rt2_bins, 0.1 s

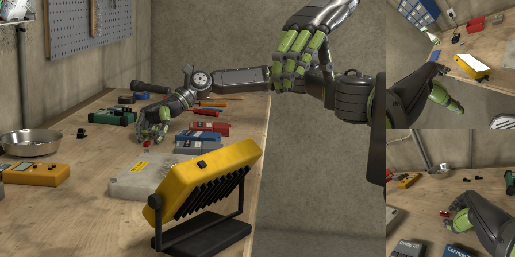R 332 -640 15, 53 50 -69, 69 -72 1, 16, tips 15 25 124, 15 69 125, 6 44 74, -10 40 66, -21 39 59. L 424 -33 264, 0 0 -100, -100 0 0, 96, tips 15 12 123, 21 -106 124, 4 -106 125, -13 -107 122, -28 -104 102. Camera 1053 546 397, -57 -78 -25, -81 58 2

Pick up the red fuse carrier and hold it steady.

0 129 129 127 128 128 128 212 128 128 128 128 128 128 128 128 128 128 128 128 128 128 128 128 128 128 128 128 128 0 128 128 128 128 128 128 128 128 128 128 128 128 128 128 128
